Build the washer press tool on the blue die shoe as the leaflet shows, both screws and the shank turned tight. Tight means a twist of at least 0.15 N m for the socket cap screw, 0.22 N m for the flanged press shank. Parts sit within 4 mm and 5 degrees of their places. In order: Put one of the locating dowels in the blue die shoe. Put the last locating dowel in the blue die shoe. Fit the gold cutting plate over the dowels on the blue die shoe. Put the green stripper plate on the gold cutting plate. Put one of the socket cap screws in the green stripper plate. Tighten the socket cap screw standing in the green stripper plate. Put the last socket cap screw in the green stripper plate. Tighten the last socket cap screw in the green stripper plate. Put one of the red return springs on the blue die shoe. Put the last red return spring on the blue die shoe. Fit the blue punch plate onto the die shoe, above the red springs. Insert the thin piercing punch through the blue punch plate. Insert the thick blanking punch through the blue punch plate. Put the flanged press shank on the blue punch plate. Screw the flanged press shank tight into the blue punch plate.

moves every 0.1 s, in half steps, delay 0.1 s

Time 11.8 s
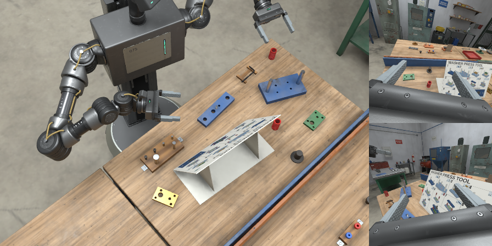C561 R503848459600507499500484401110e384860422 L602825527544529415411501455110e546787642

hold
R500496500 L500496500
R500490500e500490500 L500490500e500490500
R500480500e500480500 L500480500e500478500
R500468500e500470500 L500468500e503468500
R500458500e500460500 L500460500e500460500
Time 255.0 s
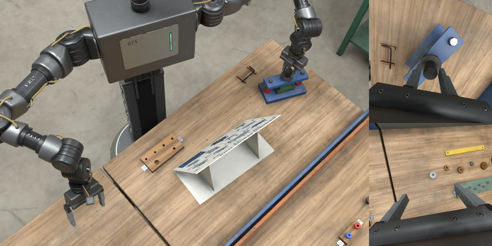C561 R425859355505591458430474434110e366776399 L625888530501600500580500440039e610790581

L500498500500384500500
L500500500500386500500
L498500501500384500500e498504501
L500500500500384500500
L500500500500384500500
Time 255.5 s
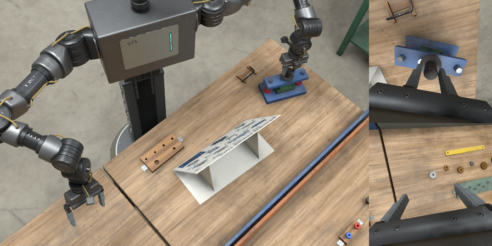C561 R425859355505591458430474434110e366776399 L625888530500600500592499539039e610791582

L500500500500386500500e497506503
L500500500500384500500
L500500500500390500461
L498500501500432500500
L500500500500484500500
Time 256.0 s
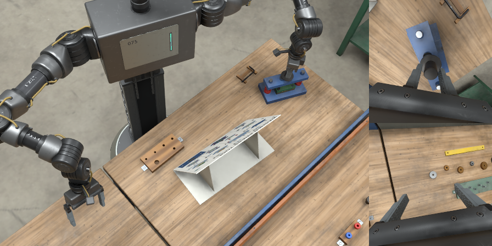C561 R425859355505591458430474434110e366776399 L625888530500600501518499598039e610792582

L500500500500544500500e497502503
L499500498500590500500
L499500498500610500500
L499500498500616500500e500496497
L499500498500616500500
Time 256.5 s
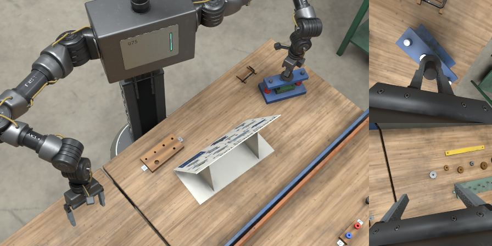C561 R425859355505591458430474434110e366776399 L625888530500600500570499572029e610792582

Re502500499 L499500498500616500500e500500500
L499500498500616500500
L499500498500616500500
L499500498501614502500e503498497
Re498494501 L499500498501614502500
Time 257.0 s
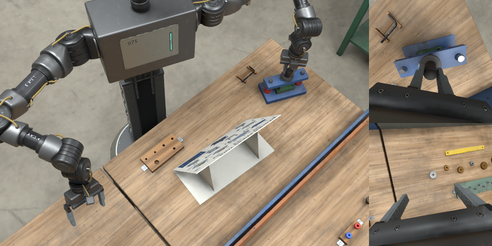C561 R425859355505591458430474434110e366776399 L625889530500600500597500475029e610791582

L499500498500614500500e504500499
L499500498500616500500
L499500498500616500500
L499500498501616502500e505498496
L499500498503614500500
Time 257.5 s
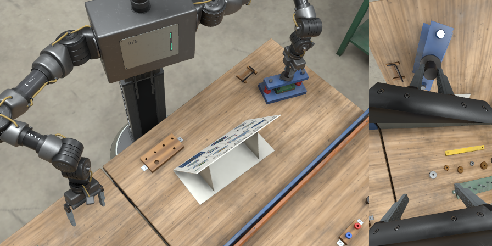C561 R425859355505591458430474434110e366775399 L625889530500600500527500404029e610790581

L499500498500614500500
L499500498500616500500e503500500
L499500498502614499500
L499500498502614499500
L500500500502614499500
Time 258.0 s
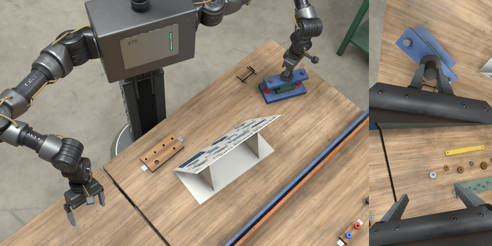C561 R425859355505591458430474434110e366775399 L625889530500600500430500428029e611789581

L499500498502616499500e501500502
L500500500502614499500
L500500500502616499500
L500500500500616500500
L500500500500616500500e502500499
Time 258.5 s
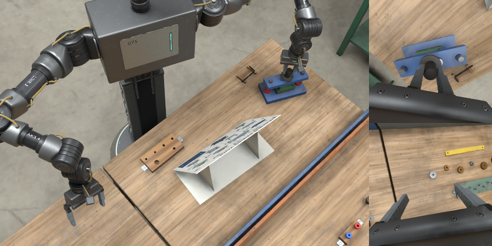C561 R425859355505591458430474434110e366775399 L625889530500600500403500525029e611788580

L500500500500608500510
L500500500500566500500
L500500500500518500500
L500498500500456500500
L500498500500410500500
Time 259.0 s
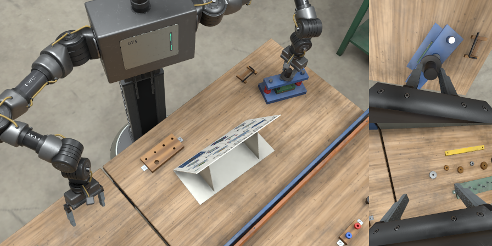C561 R425859355505591458430474434110e366775399 L625889530500600500431500573039e611788580

L498500501502388499500e500508503
L498500501502386499500
L500500500499384498500
L500500500499384498500
L500500500500384500500e500506500
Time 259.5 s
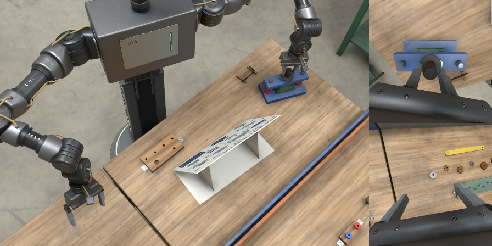C561 R425859355505591458430474434110e366775399 L625889530500600500402500481039e611788580

L500500500500386500500
L502500499500386500500
L500500500500392500461e500504503
L500500500500432500500
L498500501500482500500
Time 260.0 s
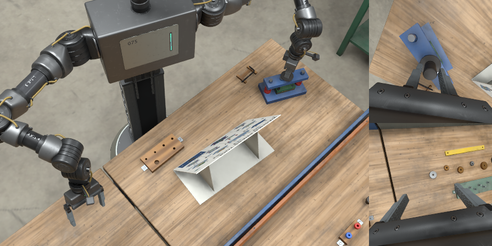C561 R425859355505591458430474434110e366775399 L625889530500600500462500408039e611789581

L498500501500536500500
L499500498500576500500
L499500498500596500500e501498502
L499500498500602500500
L499500498500602500500
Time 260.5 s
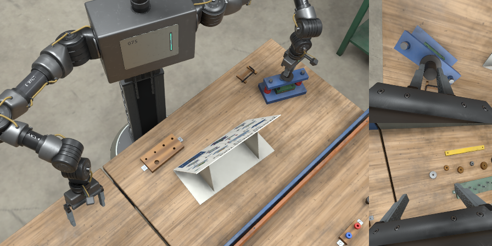C561 R425859355505591458430474434110e366775399 L625889530500600500422500437029e611789581

L498500501500600500500e500500503
L500500500500598500500
L500498500500592500500
L500498500500560500500
hold
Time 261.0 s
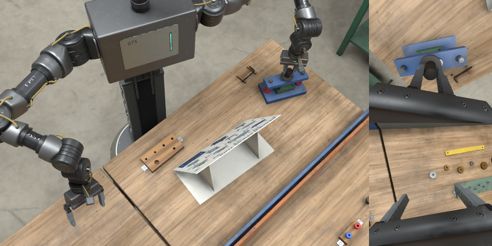C561 R424859355505591458430474434110e366775399 L625889530500600500401500516029e611788581

L500498500500510500500
hold
hold
L500500500500504500517
hold
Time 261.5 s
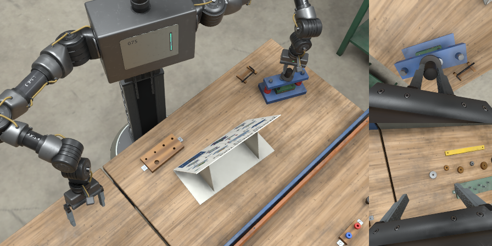C561 R425859355505591458430474434110e366775399 L625889530500600500402500521029e611788580

hold
hold
L500486500
L498460501
L500446500499494496500
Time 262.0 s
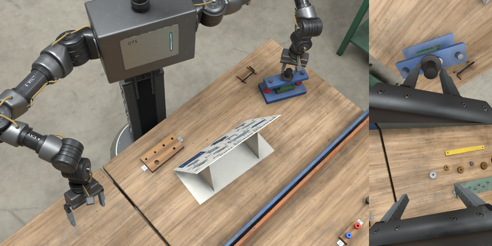C561 R425859355505591458430474434110e366775399 L625887530500600500403500523046e611788581

L502450499496484485500e481496530
L503458497493476480500e479494528
L506462498492472478500e481484527
L508462501493472477500e486476517
L507462499495472475500e492470509
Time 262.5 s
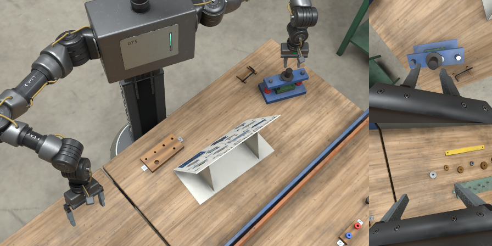C561 R424859355505591458430474434110e366775399 L626874530515599496401515505046e606785587

L506464500495474475500e497472497
L506464500496474477500e504472486
L504466502499478480500e509476482
L503470500500484487500e508480485
L503480500501490492500e506488492
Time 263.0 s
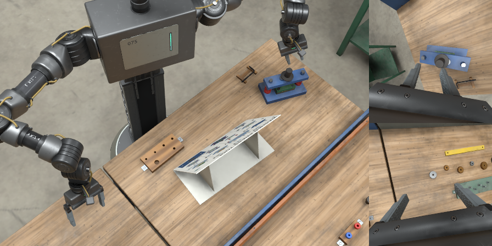C561 R424859355505591458430474434110e366775399 L627865530535594499408535482046e606778587

Le505496493
L500498500
L500500500500500500500
hold
hold
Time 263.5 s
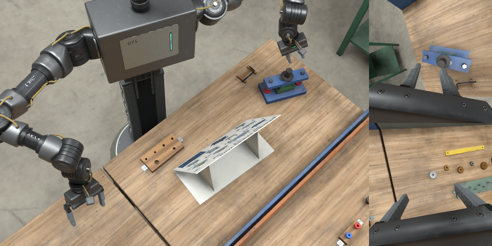C561 R425859355505591458430474434110e366775399 L627863530538593500409537479046e607776585

hold
hold
hold
hold
hold
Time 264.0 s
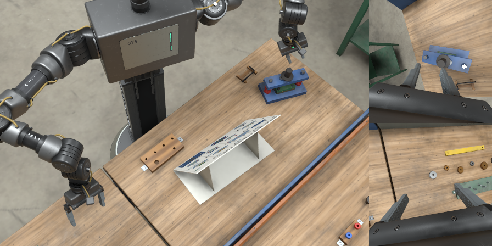C561 R425859355505591458430474434110e366775399 L627863530538593500409537479046e607776585

done
